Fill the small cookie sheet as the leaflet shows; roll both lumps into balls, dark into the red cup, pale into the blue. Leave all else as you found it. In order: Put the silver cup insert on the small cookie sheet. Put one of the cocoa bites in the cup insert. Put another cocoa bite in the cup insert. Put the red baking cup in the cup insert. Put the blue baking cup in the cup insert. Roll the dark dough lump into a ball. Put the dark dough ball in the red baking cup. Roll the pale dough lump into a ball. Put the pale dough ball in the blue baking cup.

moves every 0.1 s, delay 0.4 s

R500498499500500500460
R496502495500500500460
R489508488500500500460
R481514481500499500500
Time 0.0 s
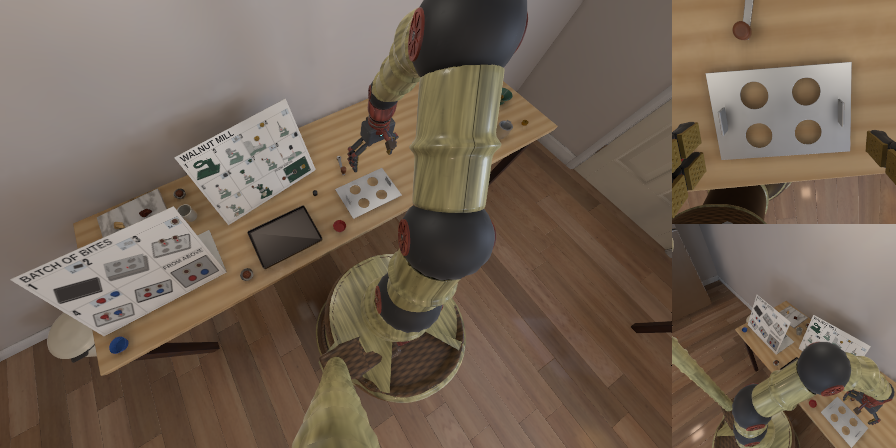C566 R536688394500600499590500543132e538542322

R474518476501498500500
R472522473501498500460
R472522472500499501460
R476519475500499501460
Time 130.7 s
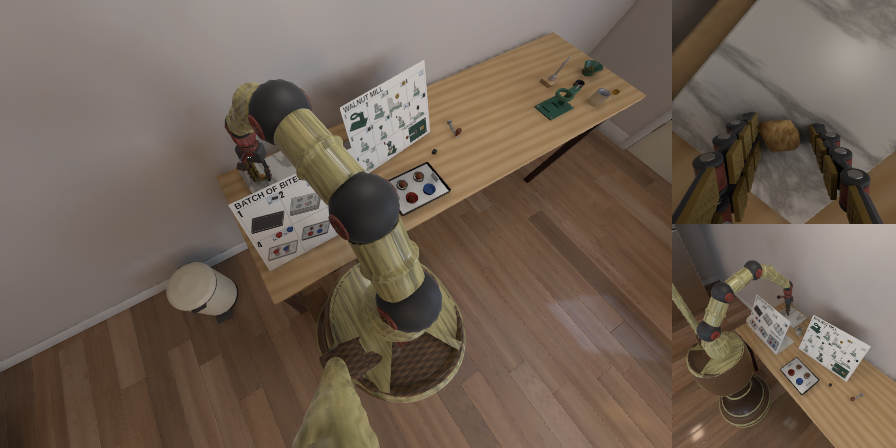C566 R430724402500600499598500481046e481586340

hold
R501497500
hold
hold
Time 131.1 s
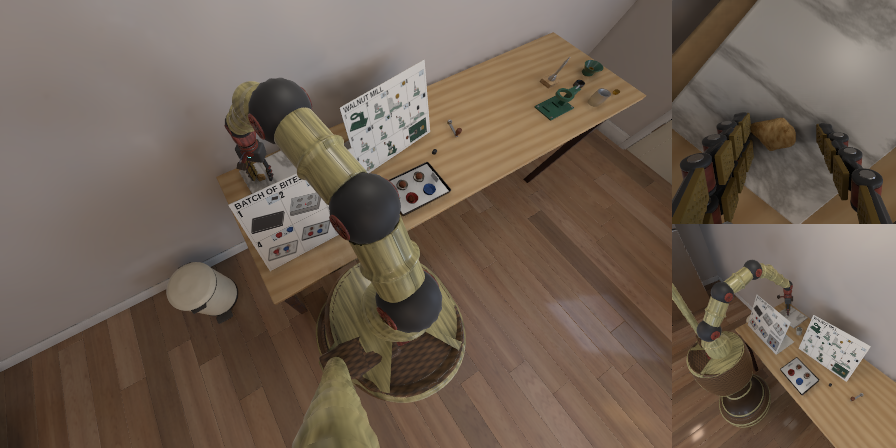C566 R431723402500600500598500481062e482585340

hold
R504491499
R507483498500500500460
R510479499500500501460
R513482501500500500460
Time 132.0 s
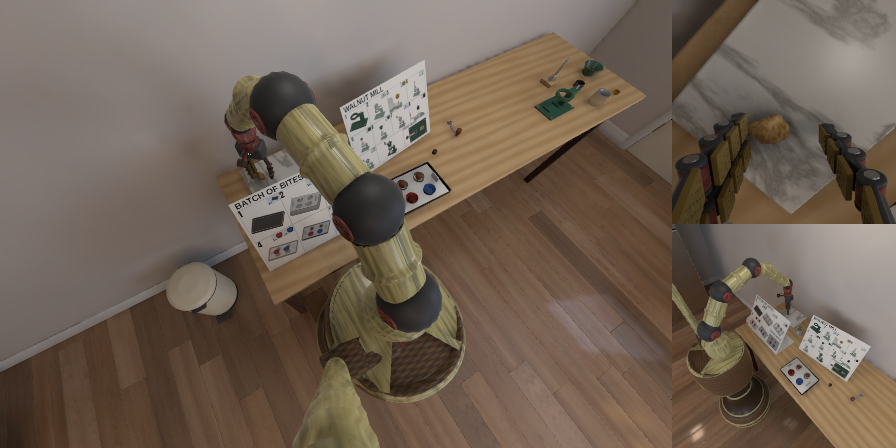C566 R433718402500600500598500481062e484580338

hold
hold
R502498499
hold
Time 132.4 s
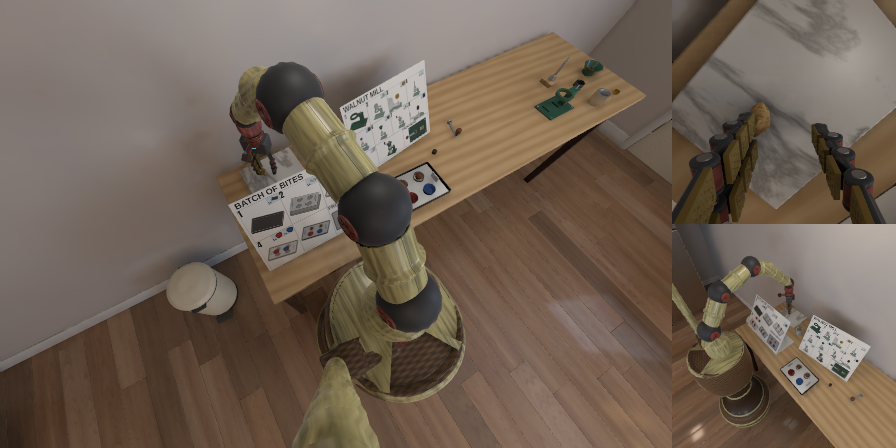C566 R437714404499600500598501481045e487577338

hold
hold
hold
hold
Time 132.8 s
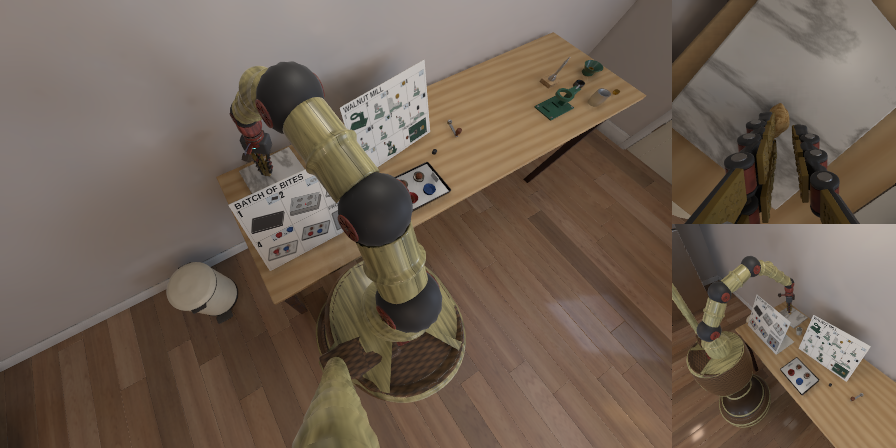C566 R437714404500600500598500481015e487577338

hold
R500503500
R498508500
R494509501
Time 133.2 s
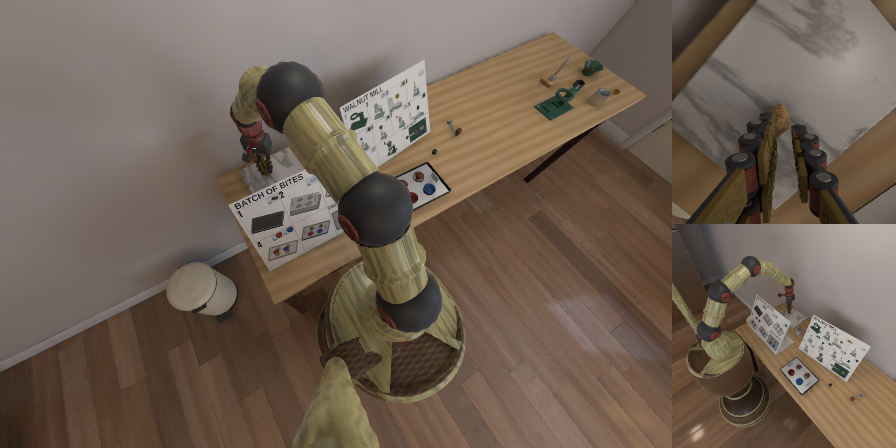C566 R438714404500600500598500481014e487577338

R491506502
R491504502500500500500
R493506500
R494506500
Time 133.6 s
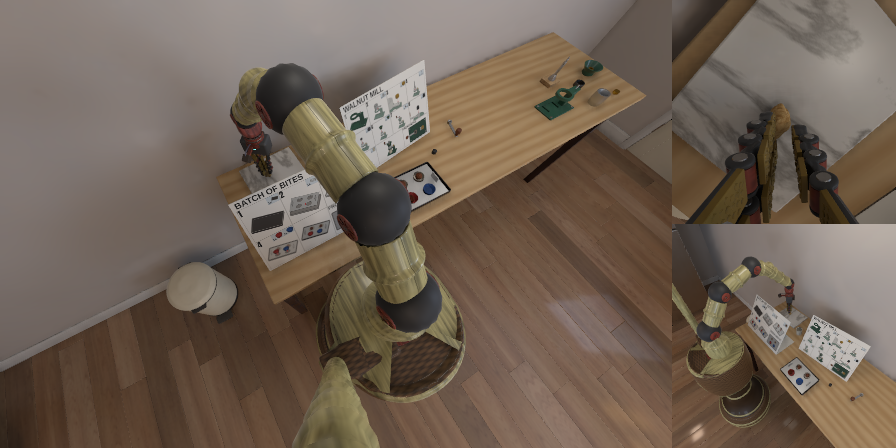C566 R437716404500600500598500481014e486578339

R496505500500500500504
R499503500
hold
hold
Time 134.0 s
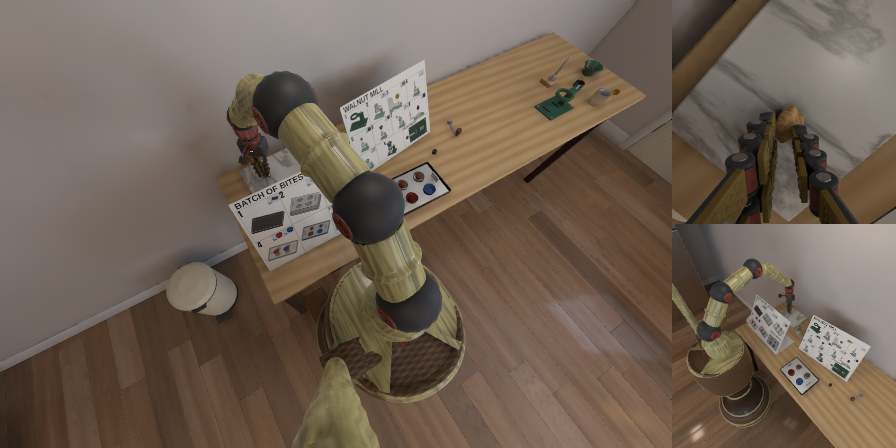C566 R433719405500600500598500481014e484582340

R501499499501500500512
R500499499
R499498500500500500516
R498498501
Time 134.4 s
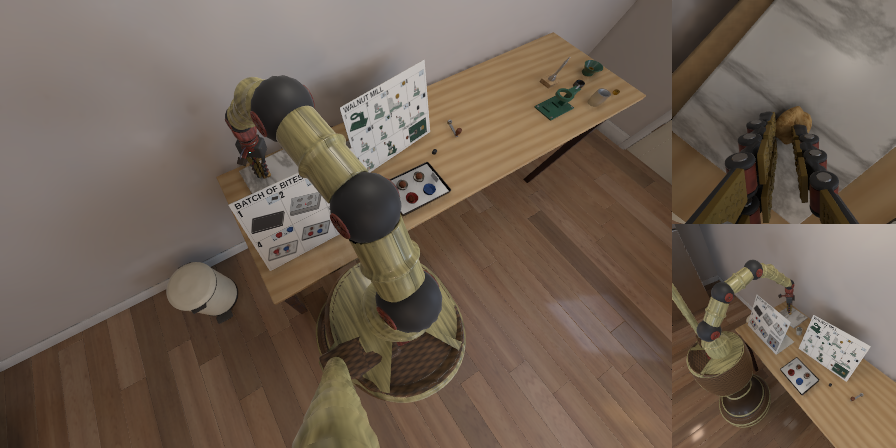C566 R432721405500600499598499481016e483584341

R497498501500500501511
R496498500
R497497500500500500512
R497498500
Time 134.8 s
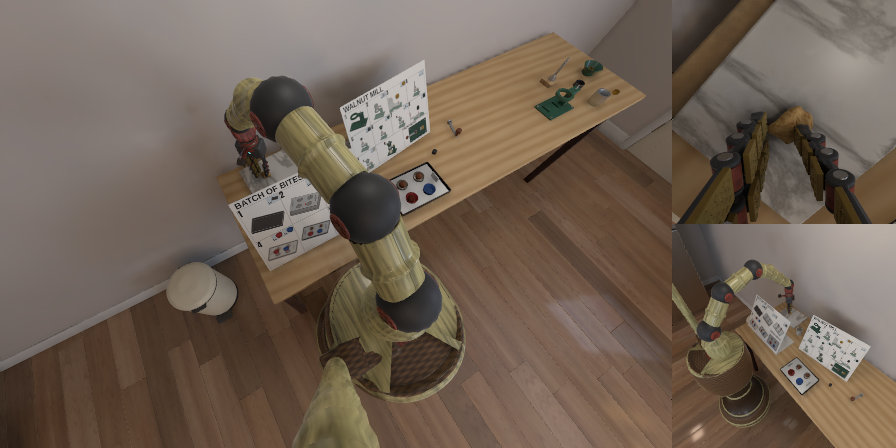C566 R431721405501600500598499481032e482584341

R496498500500500500506
R496498500
R496497501
R498498500
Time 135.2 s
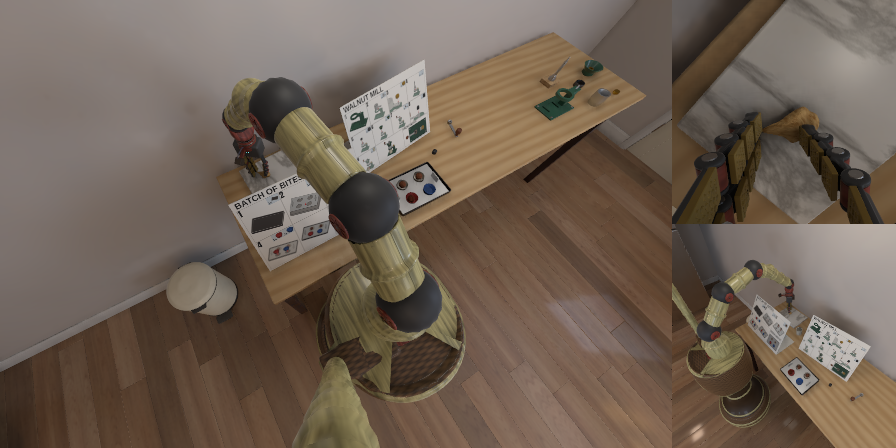C566 R429721406500600500598500481046e481585341

hold
hold
hold
R500498500500500501506
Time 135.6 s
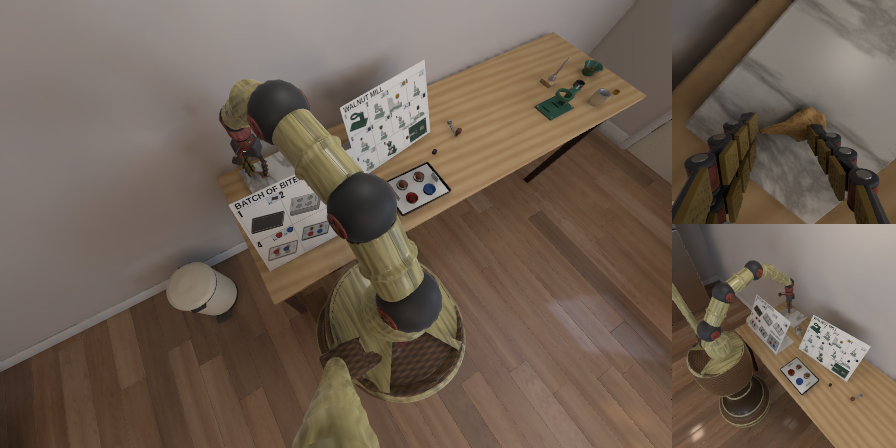C566 R427721406501600500598499481053e480586341

R499498500
hold
R500499499
hold
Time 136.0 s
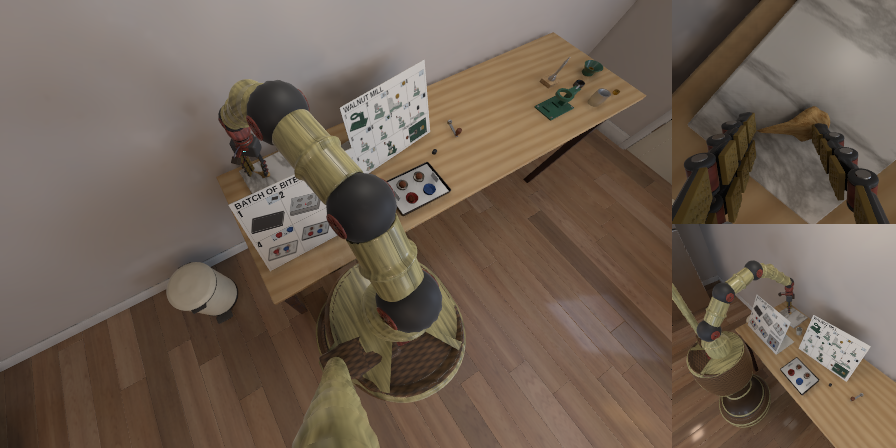C566 R427721406501600500598499481054e480586341

hold
hold
hold
hold
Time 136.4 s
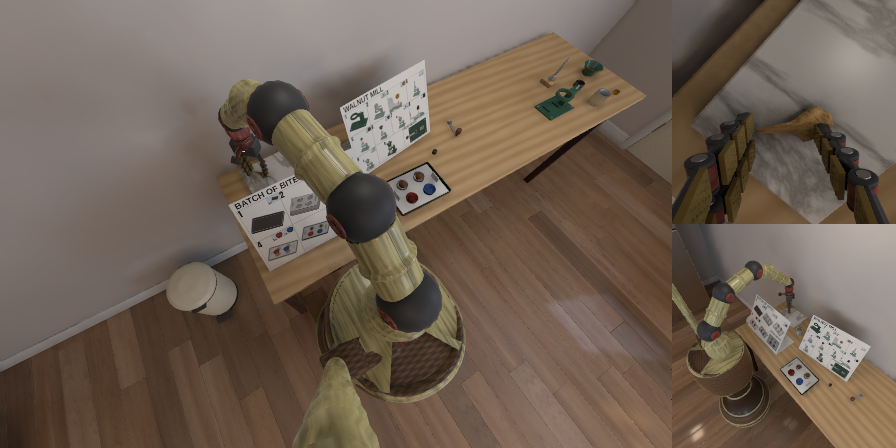C566 R426721406500600500598500481056e480587341

R503498499500500500490
R505498499500500500490
R505498499500500500490
R505498499
R505498499
R505498499500500500490
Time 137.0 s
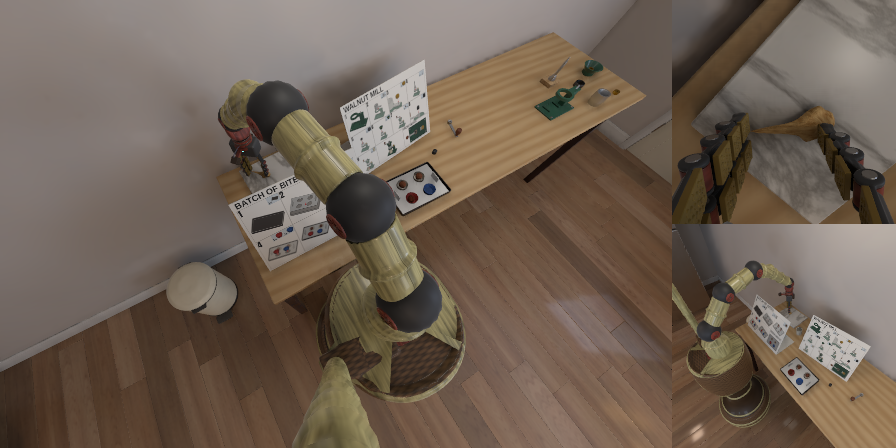C566 R426721406500600500598500481060e480587341

R505498499500500500490
R505498499500500500490
R505499499500500501490
R505499498500500501490
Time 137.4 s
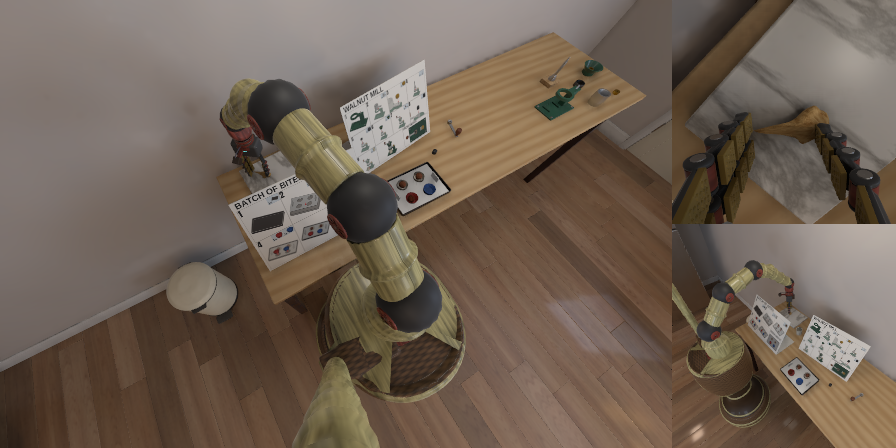C566 R428721406500600500598500481052e481586341

R505499498500500500490
R504499499500500500490
R504499499500500500490
R505499499500500500490
